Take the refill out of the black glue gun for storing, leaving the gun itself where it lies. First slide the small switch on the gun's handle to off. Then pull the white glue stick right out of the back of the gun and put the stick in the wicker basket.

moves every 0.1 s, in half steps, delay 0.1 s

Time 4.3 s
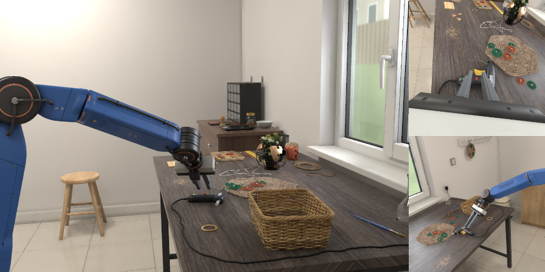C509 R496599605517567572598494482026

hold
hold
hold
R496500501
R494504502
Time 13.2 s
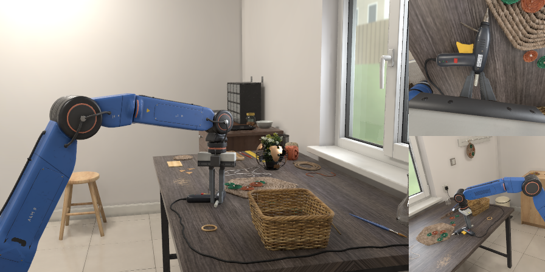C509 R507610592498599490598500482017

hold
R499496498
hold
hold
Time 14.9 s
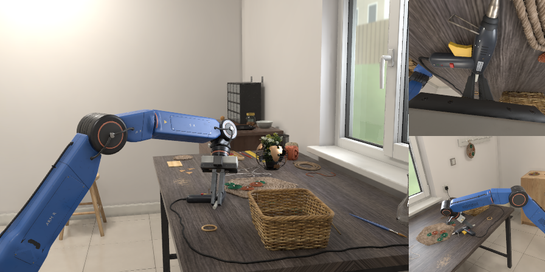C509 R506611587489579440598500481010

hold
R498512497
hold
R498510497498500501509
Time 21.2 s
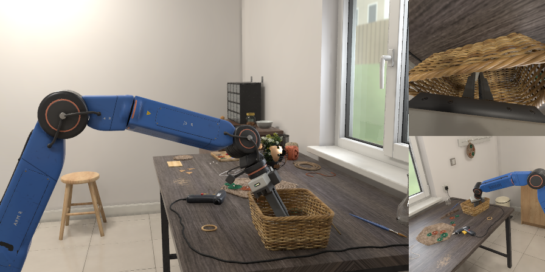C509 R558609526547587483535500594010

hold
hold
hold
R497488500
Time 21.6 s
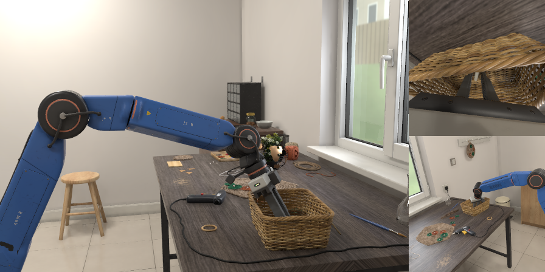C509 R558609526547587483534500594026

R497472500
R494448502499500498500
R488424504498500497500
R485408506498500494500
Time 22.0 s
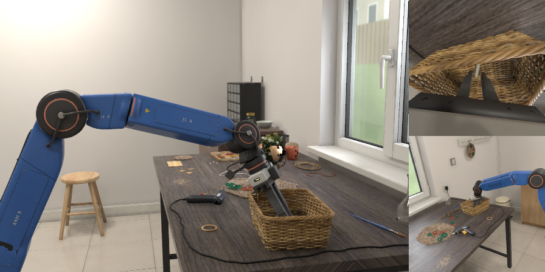C509 R558604526547586483535500594026

R481404508496500491500
R477404509496500488524
R471404511494500485500
R466406511494500480540
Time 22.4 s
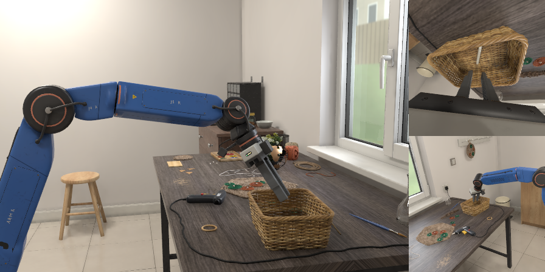C509 R554584527553583481534500594026

R461410515491500477540
R461416515490500475527
R464434515491500477500
R472454509495500482500
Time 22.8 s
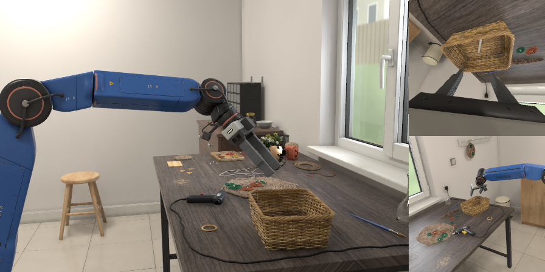C509 R547566530565572476534500594085

R486478505
R496492501499500498500
hold
hold
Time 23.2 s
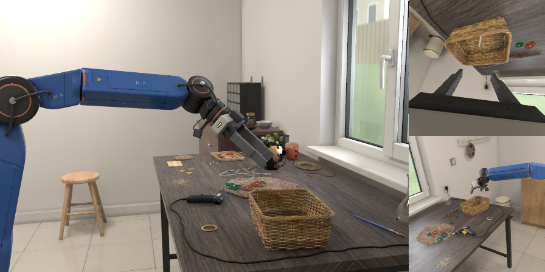C509 R543560531571566474534500594085

hold
hold
R498496501
hold
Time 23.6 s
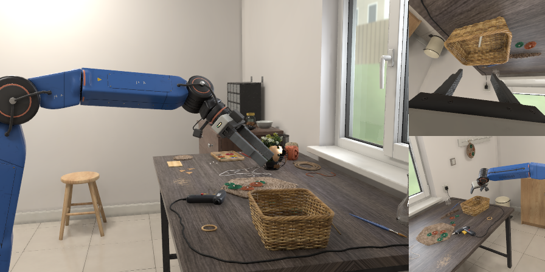C509 R543560531571566474534500594085

hold
hold
hold
hold
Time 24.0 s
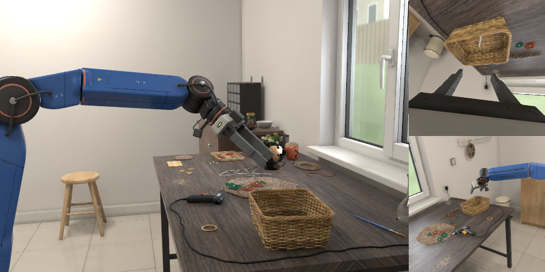C509 R543560531571566474534500594085

done
